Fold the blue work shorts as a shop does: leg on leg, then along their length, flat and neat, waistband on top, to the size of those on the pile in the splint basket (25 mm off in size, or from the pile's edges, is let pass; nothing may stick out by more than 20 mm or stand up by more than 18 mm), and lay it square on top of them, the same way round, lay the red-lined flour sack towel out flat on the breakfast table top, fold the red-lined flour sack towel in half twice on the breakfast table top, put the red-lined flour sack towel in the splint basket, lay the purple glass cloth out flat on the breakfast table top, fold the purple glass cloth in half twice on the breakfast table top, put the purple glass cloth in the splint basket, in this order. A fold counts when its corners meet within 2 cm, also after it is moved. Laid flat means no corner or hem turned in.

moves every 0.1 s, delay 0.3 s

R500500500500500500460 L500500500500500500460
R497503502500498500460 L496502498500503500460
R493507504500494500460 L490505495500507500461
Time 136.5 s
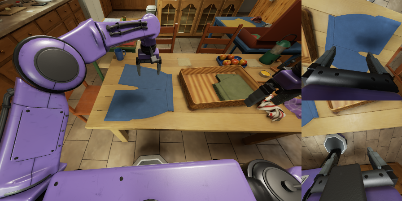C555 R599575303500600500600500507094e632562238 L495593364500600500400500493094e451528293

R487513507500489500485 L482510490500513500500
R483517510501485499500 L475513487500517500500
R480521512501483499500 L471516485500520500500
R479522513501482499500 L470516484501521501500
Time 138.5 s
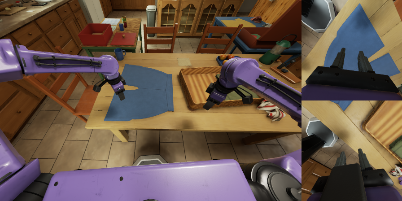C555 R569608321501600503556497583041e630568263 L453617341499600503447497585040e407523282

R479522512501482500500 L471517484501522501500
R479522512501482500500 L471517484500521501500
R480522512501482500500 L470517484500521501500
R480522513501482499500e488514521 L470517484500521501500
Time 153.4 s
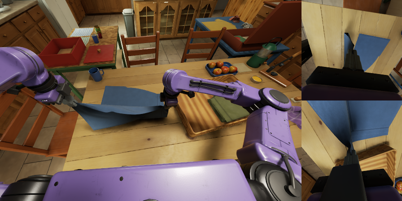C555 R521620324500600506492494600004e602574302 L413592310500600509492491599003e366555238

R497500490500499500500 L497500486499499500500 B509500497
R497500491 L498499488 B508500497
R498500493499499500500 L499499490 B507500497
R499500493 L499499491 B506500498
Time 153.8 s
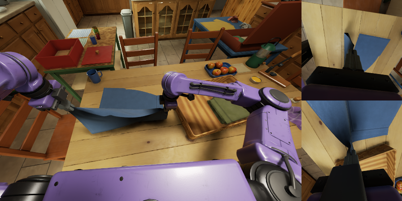C555 R520620321500600506491494599004e602574303 L412592306500600509491491599003e365564237

R499500494500499500500 L499500492500499500500 B505500498
R498500495 L499500493 B504500498
L499500494
R499499498 L499500496 B502500500
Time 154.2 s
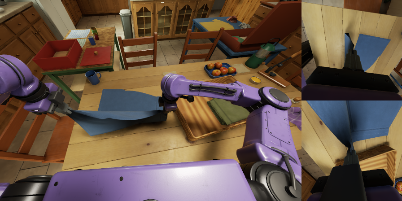C555 R519620318500600505490495599004e602573303 L411592302500600508490492599003e364569236

R499499499 L498500497
L499499498
hold
hold
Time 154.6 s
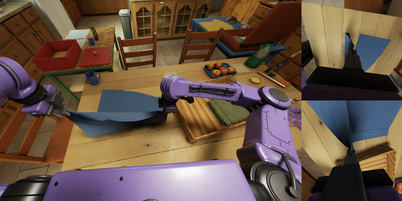C555 R518620317500600505489495599004e601573303 L411592300500600508489492599003e364572235

hold
hold
hold
hold
hold
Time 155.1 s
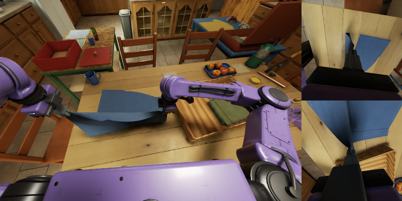C555 R518620316500600505489495599004e601573303 L411592299500600508489492599003e364573235

hold
R501498504 L500497507
R501496508 L499494515
R501495514499500500500 L499491526
R501495518 L498491533e504460514
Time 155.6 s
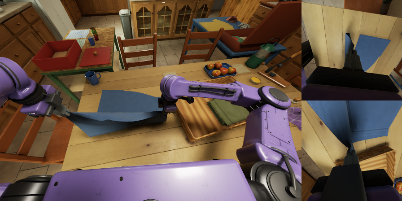C555 R518620317500600505489495599004e601573303 L411592299500600508489492599003e364573235

R500497521498500500500 L498494538500500500500e506461519
R499498522 L498498539e508468523
R498500522499500500500 L497501540e509471523
R498501522 L496503539500500500500e509477523
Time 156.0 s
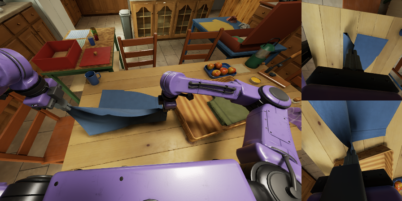C555 R518618320500600505489495599004e601572304 L410590305500600508489492599003e365561237

R498503522499500500500 L496506538e510480524
R498505522 L496510537
R498507522499500500500 L497513537
R498509521 L496516536500500500500
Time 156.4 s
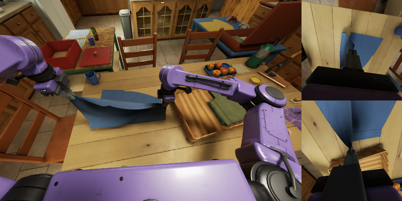C555 R518618327500600503489497599004e598573305 L409589318499600507489493599003e368550245

R498510520499501500500e492508504 L496517535
R498510519e491510504 L496518534
R499510520499500500500 L497519534
R498511519 L497520533500500500500
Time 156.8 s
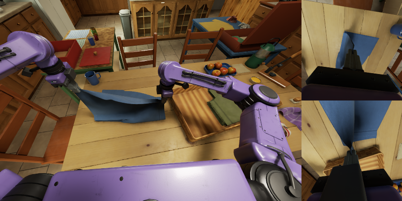C555 R517620335500600502489498599004e595574307 L408593331499600506489494599003e372545255

R499513519 L497522532
R498513518 L497524531
R499514517 L497525530
R498515517 L497526529
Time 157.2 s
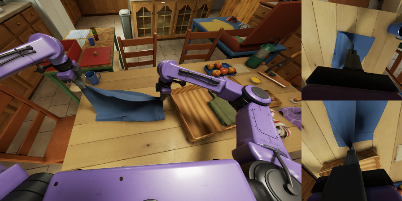C555 R516624343500600500489500599004e592577308 L407600345499600505489495599003e376543264

R498515516e491512502 L497527528e512513524
R499515516 L497527528
R499515516 L497528528
R499516516 L497528528
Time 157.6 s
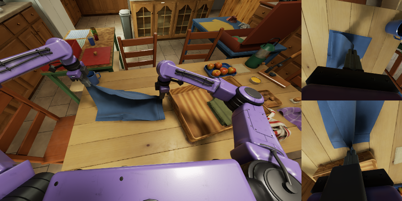C555 R515628348500600500489500599004e589580309 L406607354499600505489495599003e381544273

R499517516 L497529526
R498517515 L497530525
R499517514 L497530524
R499518513e490511501 L497531523
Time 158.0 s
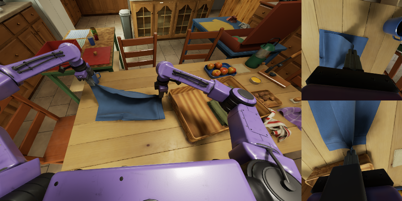C555 R515634355500600500489500599004e586583310 L405618365500600505490495599003e386549282

R499518513e490512500 L497532522
R499518513e489512500 L498533522
R498519511 L498534520
R499519511 L498533518
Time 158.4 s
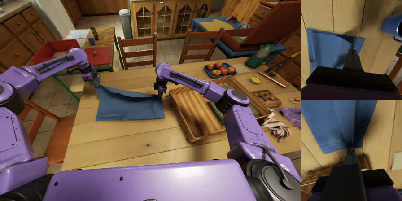C555 R514640360500600500489500599004e582586311 L404628374500600505490495599003e393555290

R499517507 L498528513
R500511505 L499520509
R500506502 L499511504
hold
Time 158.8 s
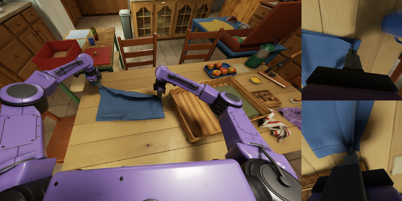C555 R514648364500600500489500599004e578590311 L403641381500600505489495599003e401565297

hold
hold
hold
hold
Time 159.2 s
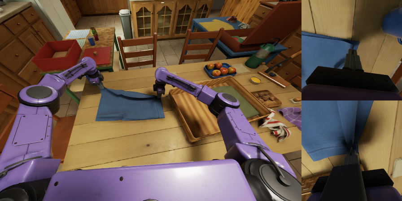C555 R513651365500600500489500599004e577591311 L402646384500600505489495599003e404569300

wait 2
R501496497 L500493495
R501493493 L500486488
R502488489 L501476480e471475481
R502485485 L502471473e468473477
R502483484 L503468470e468475474
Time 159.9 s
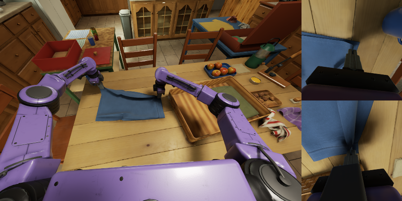C555 R513651365500600500489500599004e577591310 L403646383499600505489495599003e404569299

R501483482 L503468470e472476473
R502484483 L503469470e476477474
R502483482 L503469470e478479473
R503482482 L503469469
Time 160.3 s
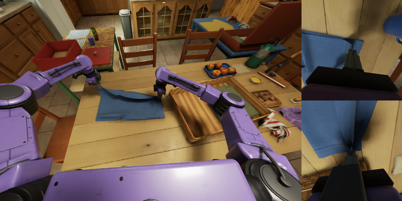C555 R514646361500600501489499599004e581589310 L403637375499600506489494599003e393560292

R502481481e511494497 L503469468
R502481480 L503469468
R502481480 L503470468
R502482481 L503469469
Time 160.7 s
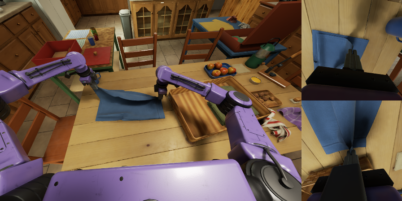C555 R515640355500600501489499599004e586586309 L404626365499600506489494599003e385552282

R502482481 L503470468
R502483481 L503469468
R502482481 L503470468
R502483482 L503469469
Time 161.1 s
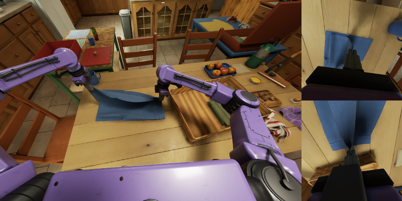C555 R515633348500600501489499599004e590583308 L405615354499600506489494599003e379547272

R502483482e507491498 L503470469e489500475
R502484482e505493498 L503470468
R502484481 L503472466
R502485480 L503474464
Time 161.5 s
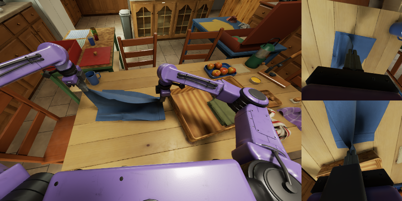C555 R516627342500600501489499599004e593579307 L406605343500600506489494599003e375545262

R502486478 L504477463
R503488476 L504480461
R502489475 L504484460e490519477
R503493475 L504489459e489528478
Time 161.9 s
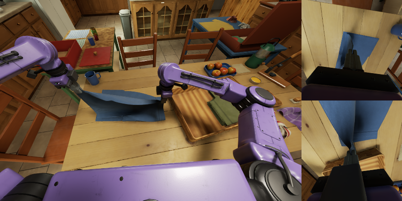C555 R517622335500600501489499599004e595576306 L408595332499600506489494599003e371546253

R502497475 L504494459e489533479
R502500480 L503499466
R502501486 L502500476
R501500497 L500499493
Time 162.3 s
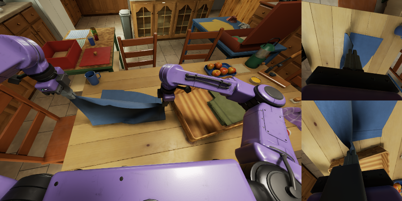C555 R518618327500600501489499599004e598573305 L409589318499600506489494599003e367552244

R500498507 L498497509
R499497516e495502503 L497498523
R498499520e494503504 L496501530
R498503520e493507504 L496509531
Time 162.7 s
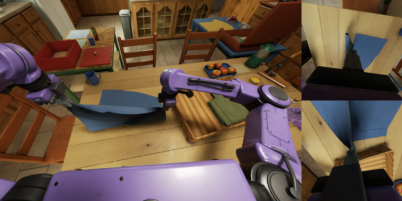C555 R518618321500600501489499599004e600572304 L410589309499600506489494599003e365560240

R498508518 L497517529
R498510516 L498522528
R499512515 L497524527
R499514515 L497525527
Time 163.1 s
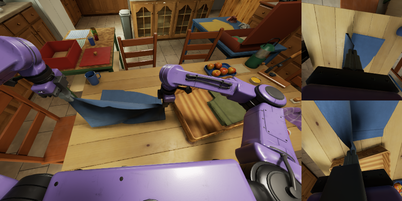C555 R518618327500600500489500599004e598573305 L409590317499600504489496599003e367554245

R499515515 L497525526
R499515514 L498525525
R499515514 L497525525
R499515515e493512502 L497525525
